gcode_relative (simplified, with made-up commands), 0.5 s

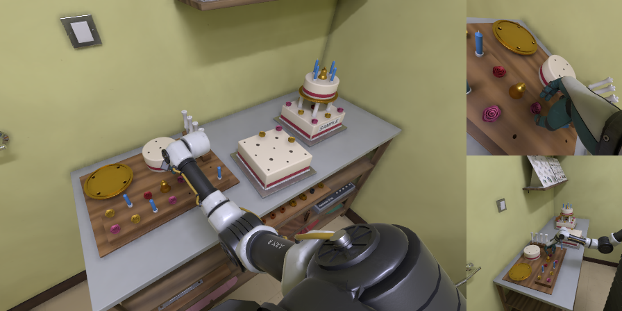R 610 -275 79, 0 0 -100, 99 12 0, 39, tips 15 20 124, 24 74 126, 7 74 125, -10 40 66, -22 39 60. Base. Head -41 44. Camera 54 -58 717, 54 -47 -70, -66 -76 0

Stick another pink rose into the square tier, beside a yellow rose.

G91 G1 X-0.2 Y0.0 Z-25.8 A0.0 B0.0 C0.0 S38.9
